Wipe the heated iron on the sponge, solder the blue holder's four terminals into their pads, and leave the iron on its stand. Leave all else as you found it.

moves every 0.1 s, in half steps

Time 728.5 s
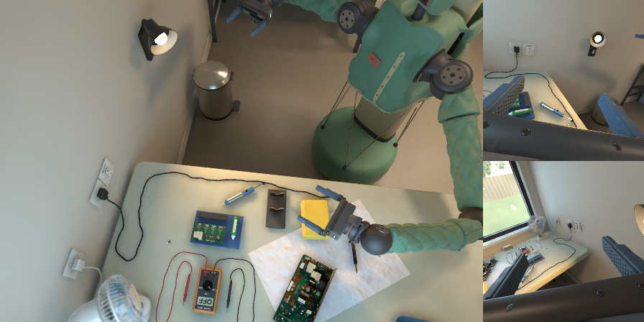C562 R497715504436507423423500564110e532770657 L551740339417508555555505583110e708787337

R504498502 L503498501
R504494502 L503492501
R501482502e499472503 L503482501e491488501
R501468502e499460503 L503466501e491472501
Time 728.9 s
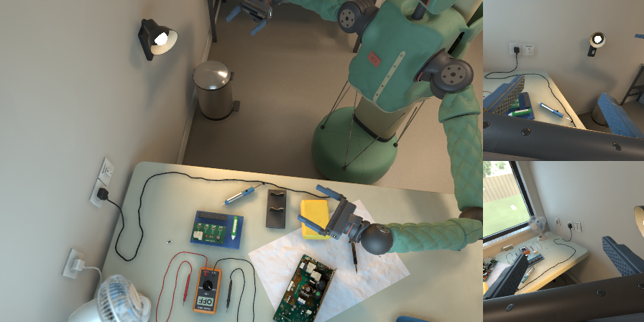C562 R497714504436507423423500564110e532769657 L550739339417508555555505583110e708785337

R504454502e499444503 L503452501e491462501
R504446502e501430506 L503446501e488460500
R504446502e500430504 L503448501e488458500
R504452502e499442503 L503454501e491460501
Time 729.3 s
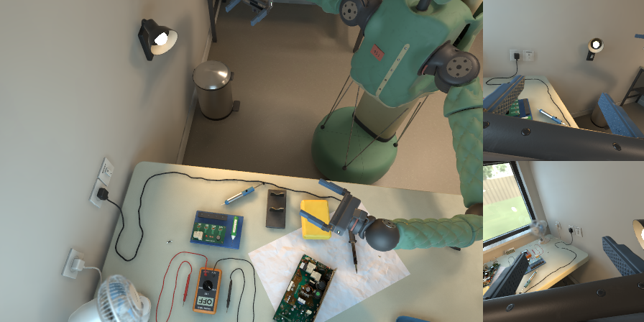C562 R497702504436507423423500564110e532757658 L551727339417508555555505583110e708776337

R503460501e501450502 L503460501e491464501
R501456502e499446503 L500456500e491462501
R502456503e499446503 L502456499e491462501
R504460502e501452502 L503460501e491466501
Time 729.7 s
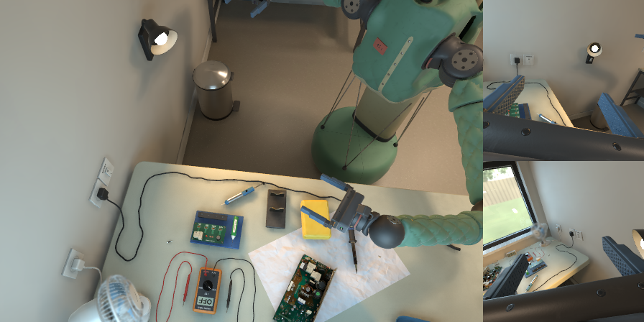C562 R497693504436507423423500564110e532748658 L550718339417508555555505583110e708767337

R504460502e501448502 L503458501e491466501
R504460502e499448503 L503460501e491466501
R504464502e501454502 L503464501e491470501
R503474501e501472497 L503474501e493474504
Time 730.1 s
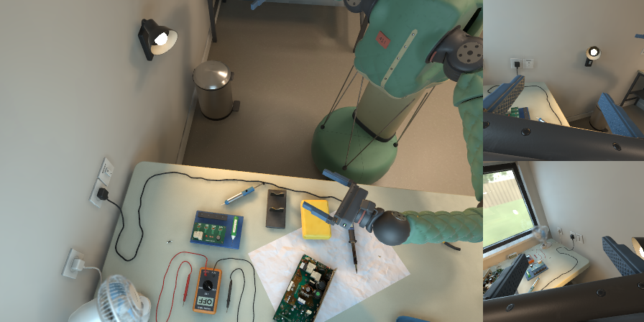C562 R497685504436507423423500564110e532741658 L550710339417508555555505583110e708759337

Re500484500
hold
hold
R502494503
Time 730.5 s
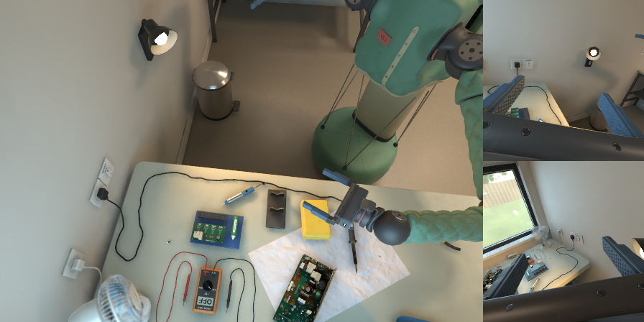C562 R497685504436507423423500564110e532740657 L550710339417508555555505583110e708757337

hold
B501500501
B505502506
B512505515
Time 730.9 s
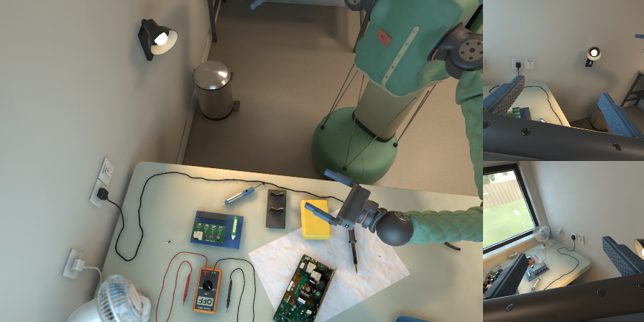C562 R496685501438507422422500563110e530741655 L552709337416508554554505584110e709757337

B520508524
B526511532
B531513538
B535515543
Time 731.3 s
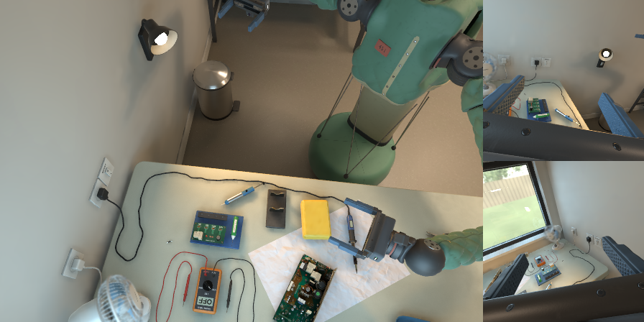C562 R493685470446507416416500554110e513739631 L566710312411508545545505589110e721757330

B536515544
B535515543
B532514540
B528512535
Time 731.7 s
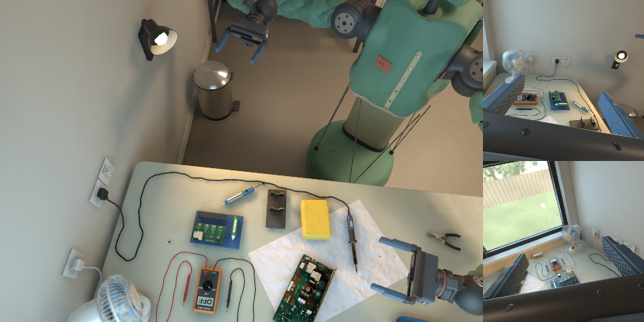C562 R495685433457507410410500543110e494741594 L587710286406508533534505594110e739757323

B522509528
B515506518
B507503509
hold
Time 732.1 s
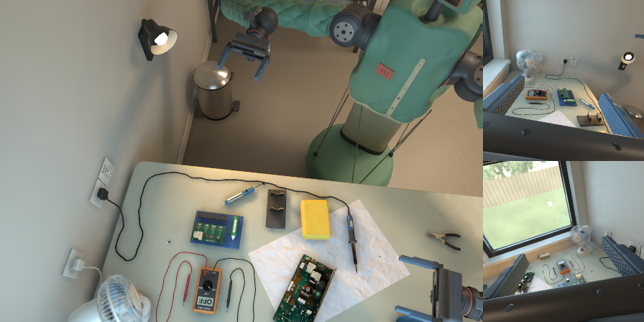C562 R497685420461507408408500539110e487741577 L595710277405507529530505595110e747756320

hold
hold
hold
hold
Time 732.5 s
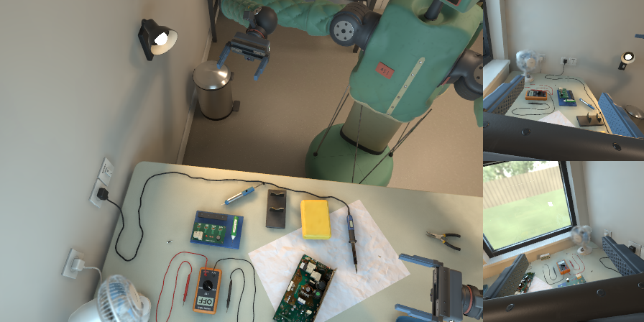C562 R497685420461507408408500539110e487741577 L595710278405508529530505595110e747757320

hold
hold
hold
hold
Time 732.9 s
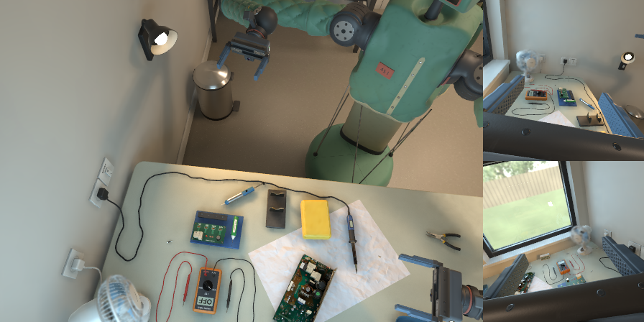C562 R497685420461507408408500539110e487741577 L595710278405508529530505595110e747757320

R482508497502504499500 L497516511504494502495
R459518489502510496500 L494534522506488503491
R447524484504512495500 L493544527509486504500
R444522484504512495500 L493542527510484506500
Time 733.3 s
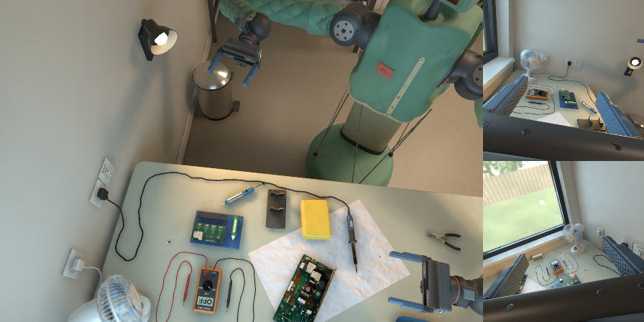C562 R487689417455510411411501545110e486736578 L593718282402504521521500598101e751760323

R445524485504512495500e498428508 L493542525510482506495
R446524490504512495500e495462499 L494538522510482506500
R452522493504512495500e489504476 L496530516509484504500
R457522493504510495500 L497526515508486502500
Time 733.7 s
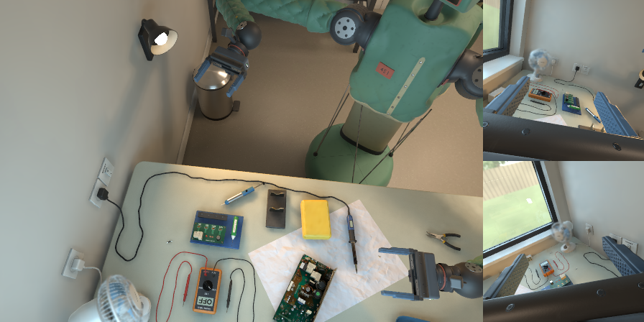C562 R476695414448515416415503553110e486728578 L591726286400500509509494599096e757762327

R459520489503510498500 L499524514508486502500
R455524486503512498500 L497528515510484501496
R446530483504514495500 L497530518512480500500
R439534482505514493500 L498532520512478500491
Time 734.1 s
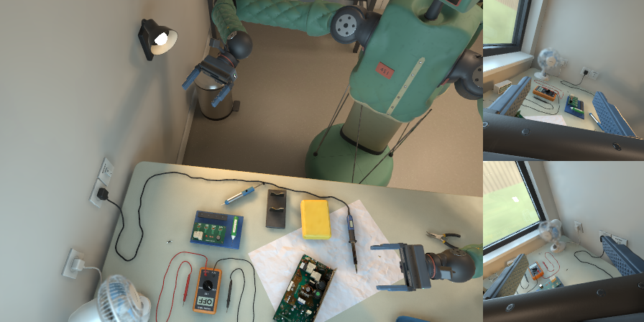C562 R464701410441519421421504561110e482738569 L590733289400499495495486599084e763757328

R451528487504512495500 L497522518508482502500
R473516493502508496500 L493510516505490501500
R485508497502506499500 L495504512503494498500
R489506497500504500500 L503506505503496498500
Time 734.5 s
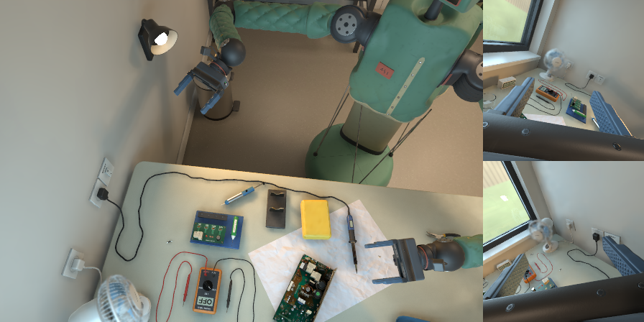C562 R458705408437522425424504565110e481744564 L589735292401498487488482598083e767739325

R489506497500504500500 L509506504502494499500
R489506497502504499500 L502508508504496500500
R487506498502504499500 L499504510503496501500
R487508498501504497500 L500508507503494498500e487446489
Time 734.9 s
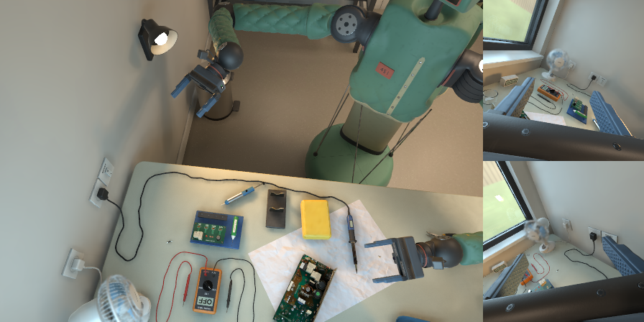C562 R455707407435523427426505567110e481746561 L589738293401498484485479597083e768727324

R489508497 L505504504503492498500e485442490
R489506497502504499500e496524472 L505502504502494499500
R487504498e496526470 L501504506502496499500
R488506495502504499500e496526472 L500508504503496498500
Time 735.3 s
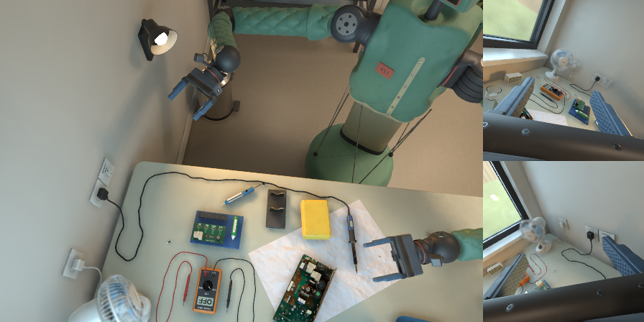C562 R452709406434525429428505569110e480749559 L589739293402500480480477595083e767718323

R481512495501506497500 L501508509504492500496
R460530486502512496500 L499518519508484498500e478466490
R440546479506516494500 L496528525513476495495e466456485
R429558474507520492500 L496538530516472491500
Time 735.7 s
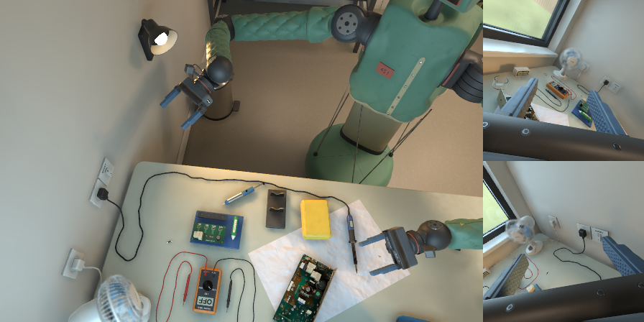C562 R441717402428529437435505576110e479755552 L589745297406504467467471590074e763710322

R425562474507522492460 L498540536517472490496
R426568471507522492460 L501542541518470487500
R429568469508522493460 L502542543519470485495
R431572468508524493460 L505540545518472483500
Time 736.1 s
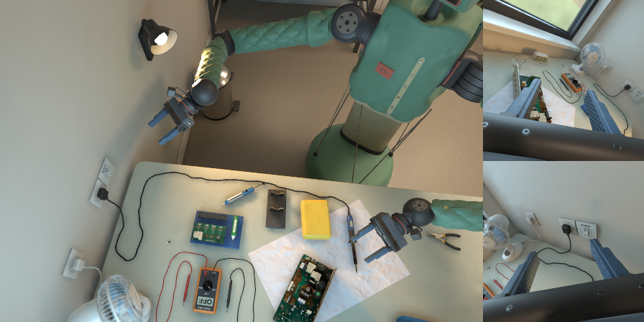C562 R424733395421538451449504586069e479763538 L589755306417519448445464576065e753701318

R434574469507524492460e504548415 L506540547517474481496
R438574469507522492460e508546417 L508540546516474479500e433484481
R440578468508522491460 L512540549516472479495e434498478
R443578468507522492500 L515538549516474479500
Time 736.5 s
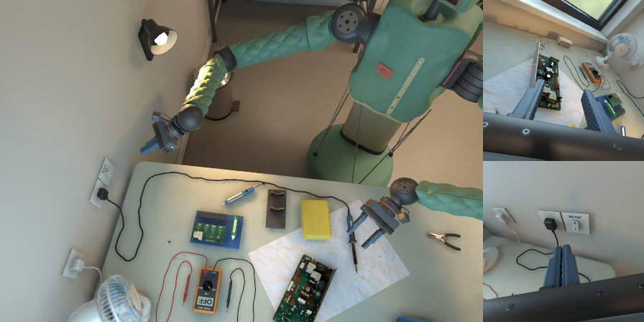C562 R410751388417546467464502593000e479772523 L590764316432537437426466559056e741697315

R444580467508522493500 L516536551515474478496
R442578471506518494500 L518532552514474476500
R439572478502512496500 L520532551514474476495
R447554484502506499500 L520530551512474477500
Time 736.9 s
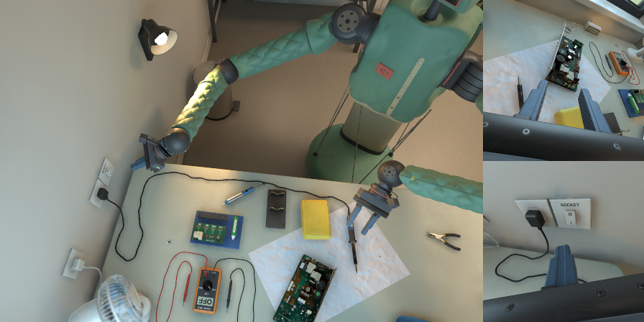C562 R397768382416550478475500597000e481776509 L594772327453555430412475540047e725693312

R463536491 L522528550512474477496e410488492
R481518495 L522526550510472478500e410490492
R496502500 L521524548511472480495e410498496
L520524551510472478500e410506496
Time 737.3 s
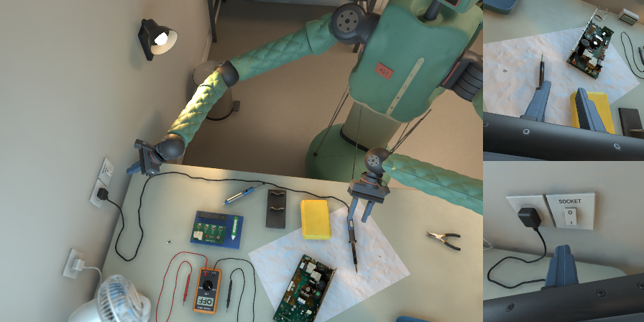C562 R393772380416550479475500597000e482777507 L598778338478566428403488519038e707691311

L520524551509472479500e411512498
L517544534506476483500
L511566512505482488500
L507566496503490494500
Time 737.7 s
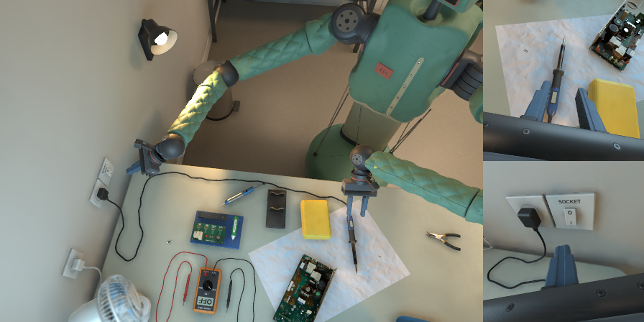C562 R392772381416550479475500597000e482777507 L601789343497571429400500503038e692696310

L505552488
L502526492
L502508496
hold
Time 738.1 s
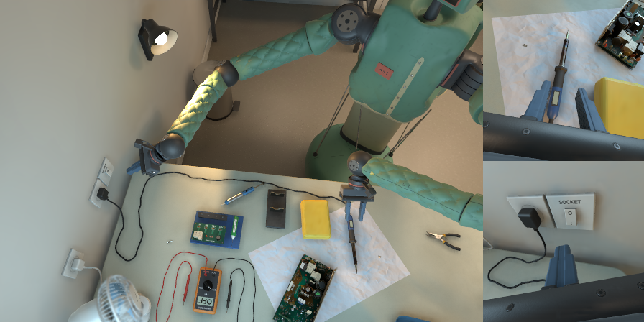C562 R393772381416550479475500597000e482777507 L601795341498571429400500503038e691701309

hold
hold
L503498501
hold
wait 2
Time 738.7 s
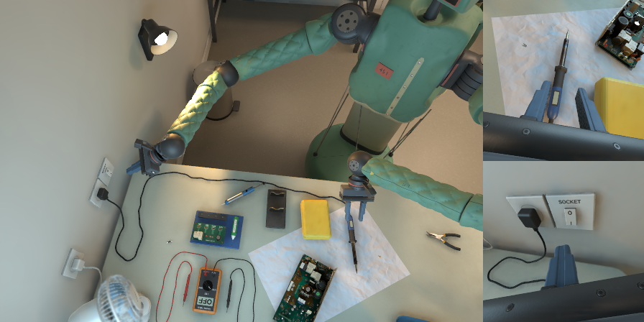C562 R393772381416550479475500597000e482777507 L601795341498571429400500503038e691701309

R505492501 L504496502
L504494502
R503492501
R503494501
